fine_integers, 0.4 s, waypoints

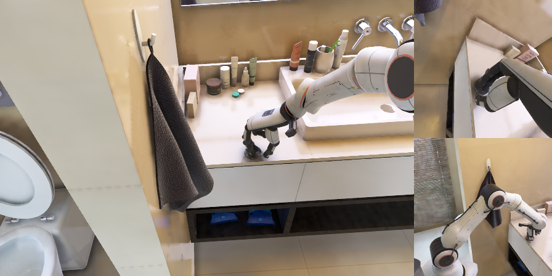R 628 -342 826, -4 -1 -100, 98 21 -4, 23, tips 22 44 176, 33 88 178, 9 88 178, -14 57 94, -30 56 85. Camera 257 294 1572, 52 -52 -68, -74 -68 -4
62772,-34197,82637,-19568,-24238,562,2313,2160,4400,17638,3349,8840,17770,865,8846,17751,-1424,5741,9423,-3019,5556,8499

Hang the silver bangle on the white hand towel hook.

62779,-34218,81601,-19596,-24261,565,2313,2172,4386,17641,3346,8856,17730,863,8853,17748,-1436,5772,9386,-3008,5612,8463
